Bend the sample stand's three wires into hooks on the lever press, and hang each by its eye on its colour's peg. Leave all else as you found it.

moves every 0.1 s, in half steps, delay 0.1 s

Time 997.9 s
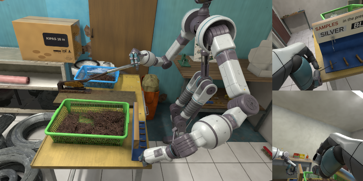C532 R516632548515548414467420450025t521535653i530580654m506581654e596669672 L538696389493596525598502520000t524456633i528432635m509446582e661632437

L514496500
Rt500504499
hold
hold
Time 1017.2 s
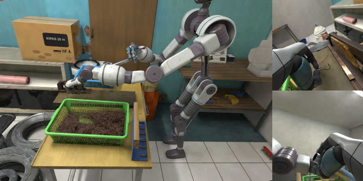C532 R511620548519547414461423449025t522535653i530580654m506581654e586664674 L402685520494599513599505509000t524454633i528430635m509445582e545626501

L565434469502510497500
L572426465502512497500
L576424467503512495500
L578422463503512495500
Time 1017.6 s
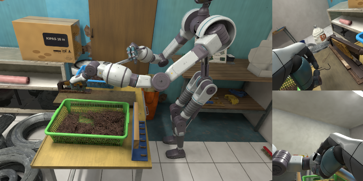C532 R512620548519547414461423449025t521535653i530580654m506581654e586664674 L414673514495599513600504503000t524454633i528430635m509445582e555631487

L579424462502512497500
Rt499505499 L581428458501514498500
L584434455501516498500
L585440449499518502500
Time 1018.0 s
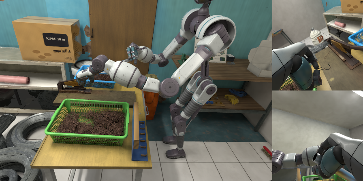C532 R512620548519547414461423449025t521535653i530580654m506581654e586664674 L430657506497599514600504495000t524454633i528430635m509445582e565633472

R500502500 L589448444498520503500
R503510499503500502500 L591456441498522506500e581488417
R507520500502500504500 L593462437498522511500e589484415
R512530501503500507500 L594470433497522512500e600484420
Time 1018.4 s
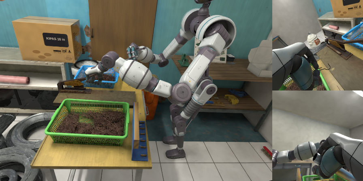C532 R512620548518547414461423449024t521536653i530580654m506581654e586665674 L447646496495599513598507481000t524454633i528430635m509445582e580631457

R516538501502498508500t500504499 L595478431495524514500
R516544501500498510500e532516492 L593484428494526515500
R519552501500498510500e537520491 L594494426495526518500
R519556501502500511500e538518494 L595496424494526520500
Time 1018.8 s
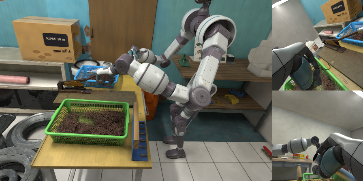C532 R515627548516548414465421450024t521536653i530580654m506581654e592667673 L465641482486598510592517466000t524454633i528430635m509445582e601628441

R519554501502500511500 L595494424494526520500
R518556502502498511500 L590494428494526520500e616472460
R516560501502498511500 L586496430495526518500e600510491
R514560500502500511500 L586496430495526518500e594530511
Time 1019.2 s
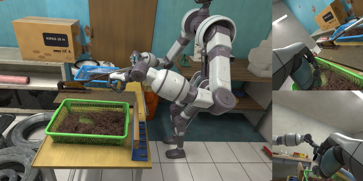C532 R518638548512549414471418450024t521535653i530580654m506581654e601671671 L484639467473596509581528449000t524454633i528430635m509445582e626622430

R516564501502500511500 L591498426492526519500e592530514
R514560500502498511500 L592494422491526520500e589522515
R514564500502498511500 L593500423492526519500
R512556501502500511500 L593502428493526522500
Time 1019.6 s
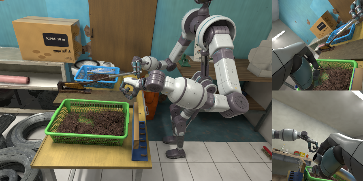C532 R521651548508549413477416450024t521535653i530580654m506581654e608674669 L501638453461591510566535434000t524454633i528430635m509445582e644628432

R511556502503500509500 L595508434491526523500
R509550501502498508500 L598524448489524527500
R507546500502498508500 L595536463488522528500
R504536501502500508500 L591552484489518531500
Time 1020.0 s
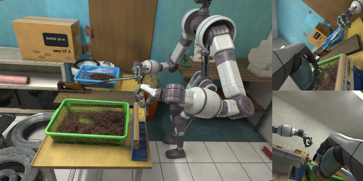C532 R523662548505550413483415450025t521535653i530580654m506581654e614675667 L519639440447584512547541422000t524454633i528430635m509445582e659636440

R504530501503500507500e510504492 L583562498488516533500
R504522501t500500501 L570568507485516533500
R503512499t500497501 L553568507485516533500
L530562506483516532500
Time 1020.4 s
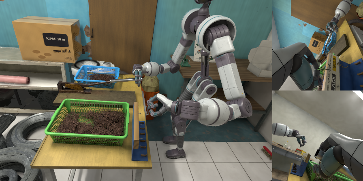C532 R524668548503550413487414450021t521539653i530580654m506581654e616676665 L535650438430571512528542413000t524454633i528430635m509445582e672649456

L511558502481516531500
L488546497478516529500
Rt500499500 L473540494478516526500
L462532491477514523500
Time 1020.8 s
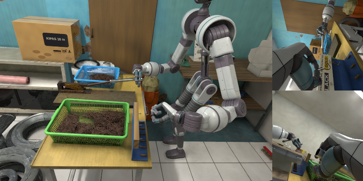C532 R524669548503550414487415450024t521536653i530580654m506581654e616676666 L538661439417555512509534406000t524454633i528430635m509445582e672657466

L462530491478512521500
L468522490482510516500
L476516493487508513500
L486508495493504507500
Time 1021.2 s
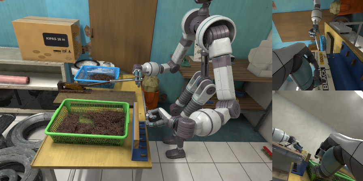C532 R524669548503550414487415450025t521535653i530580654m506581654e616676666 L530667437411543513495521402000t524454633i528430635m509445582e664659467

hold
hold
hold
hold
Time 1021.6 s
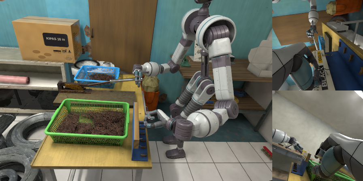C532 R524669548503550414487415450025t521535653i530580654m506581654e616676666 L529668436410541514493517402000t524454633i528430635m509445582e662660466

hold
R498498499
R498496499
hold
hold
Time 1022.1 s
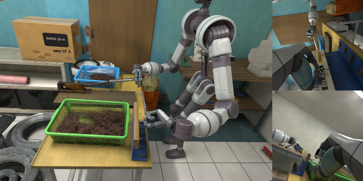C532 R524668548503550414487415450025t521535653i530580654m506581654e616676666 L529667436410541513493517402000t524454633i528430635m509445582e662659466

L498500499
L489502498499500497500
L482504495499500494500
L476506496
L475508498
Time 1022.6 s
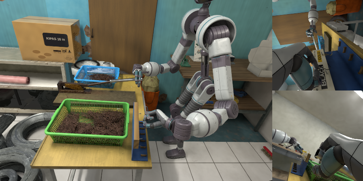C532 R524668548503550414487415450025t521535653i530580654m506581654e616676666 L527668436410542513493517402000t524454633i528430635m509445582e660659465

L477508499
L480506501
L488504504
L494504505
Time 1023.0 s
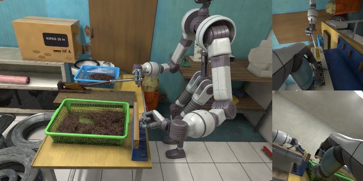C532 R524668548503550414487415450025t521535653i530580654m506581654e616676666 L522670436411543513493517402000t524454633i528430635m509445582e656659464

L499506504
L502510501
L506512499
L506512499
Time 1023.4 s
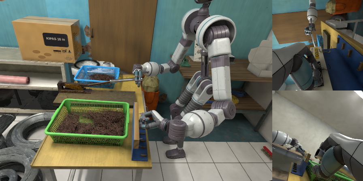C532 R524668548503550414487415450025t521535653i530580654m506581654e616676666 L522671436411543513494517402000t524454633i528430635m509445582e656659465

L506510499
L504508498
hold
hold
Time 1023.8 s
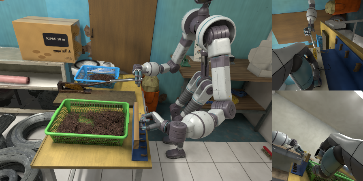C532 R524668548503550414487415450025t521535653i530580654m506581654e616676666 L523673436411543513494517402000t524454633i528430635m509445582e657660465

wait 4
L500498500
hold
hold
hold
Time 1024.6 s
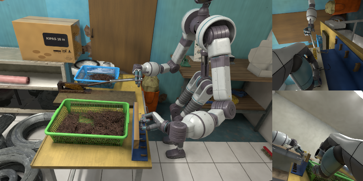C532 R524668548503550414487415450025t521535653i530580654m506581654e616676666 L523673436411543513494517402000t524454633i528430635m509445582e657660465

Rt500497500i500504500m500503500 Lt501499499i500502499
Rt500493500i500507500m500507500 Lt499500500i500501500
Rt501490500i500510500m500510500 Lt500501500i500499500
Rt501489500i500511500m500511500 Lt500501500
Rt500489500i500511500m500511500 Lt500502500i500498500
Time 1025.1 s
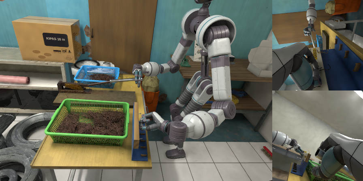C532 R524668548503550414487415450037t521529653i530587654m506587654e616676666 L523673436411543513494517402000t524455633i527430635m509445582e657660465

Lt500504500i499495500m500500504
Lt500507500i499492500m500500507
Lt500510501i498490500m500500508
Lt500509502i499491500m500500506
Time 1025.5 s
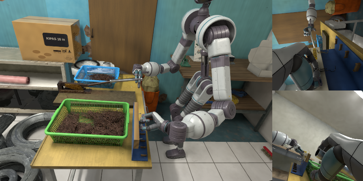C532 R524668548503550414487415450058t521519653i530598654m506598654e616676666 L523673436411543513494517402003t524459633i527425635m509446585e657660465

Lt500505500m500500504
hold
Lm500500502
R499494509 L509496501
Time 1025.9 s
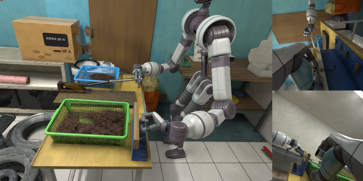C532 R524668548503550414487415450059t521518653i530598654m506598654e616676666 L523673436411543513494517402015t524467633i526416635m509446592e657660465

R498486525 L524490500
R497476539 L540482501e537492499
R499474545 L549480499
R499470548 L557476495
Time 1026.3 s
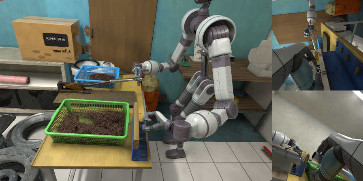C532 R523665553503550414487415450059t521518653i530598654m506598654e616675669 L528671436411543513494517402015t524467633i526416635m509446593e661659466

R497468551 L568474488
R497462558e503488538 L582472478
R496456563e502486540 L594470472
R495452564499500497500e500484543 L596470469
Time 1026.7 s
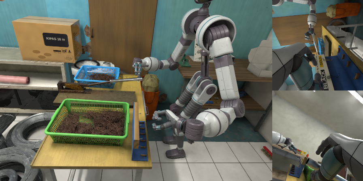C532 R523658564503551414487415449059t521518653i530598654m506598654e616673677 L543665433411543513494517402015t524467633i526416635m509446593e671657467

R495452562e495482543 L591470470
R496460553e497484537 L574478473
R495468540e496488527 L555484479
R497480522e497492515 L533490486
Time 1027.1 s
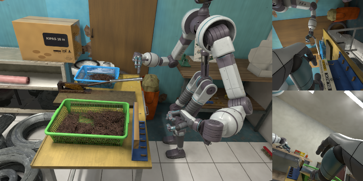C532 R522649576503551414486415449059t521518653i530598654m506598654e616670685 L560659427411543513494517402015t524467633i526416635m509446593e683653468

R498492511499500497500e498498506 L516496494
hold
hold
hold
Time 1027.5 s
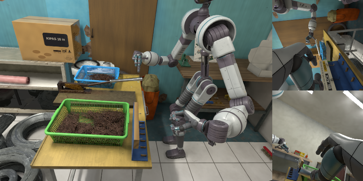C532 R522647578504550414485415450059t521518653i530598654m506598654e616669688 L563659426411543513494517402015t524467633i526416635m509446593e686652468

hold
L500500500501500498500
hold
hold
hold
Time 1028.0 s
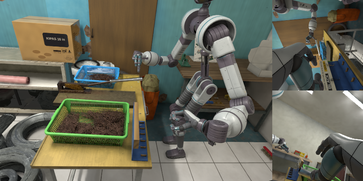C532 R522647578504550414485415450059t521518653i530598654m506598654e616669687 L563658426411544513494517402015t524467633i526416635m509446593e685652468

hold
hold
hold
hold
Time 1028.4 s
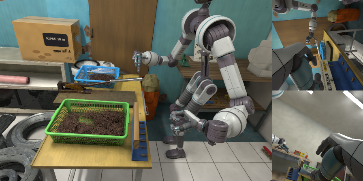C532 R522647578504550414485415450059t521518653i530598654m506598654e616669687 L563659426411544513494517402015t524467633i526416635m509446593e685652468

hold
hold
hold
hold
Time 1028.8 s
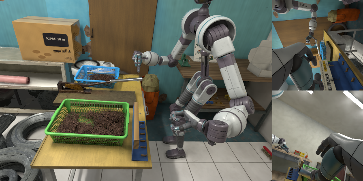C532 R522647578504550414485415450059t521518653i530598654m506598654e616669687 L563659426411544513494517402015t524467633i526416635m509446593e685652468

done
